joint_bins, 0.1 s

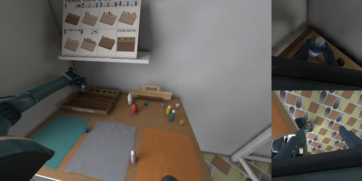R joints 97 96 -75 138 -73 105 -136, 255 -352 180, 0 1 -100, 0 -100 -1, 110. L joints 58 69 -55 72 -137 53 49, 587 637 113, 61 47 -64, 62 -79 0, 33. Torso joints 324. Base. Head 18 33. Camera 114 28 472, 80 26 -55, 31 -95 0

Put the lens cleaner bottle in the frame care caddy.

128 128 128 128 128 128 128 255 129 126 128 123 129 126 125 62 128 128 128 128 128 128
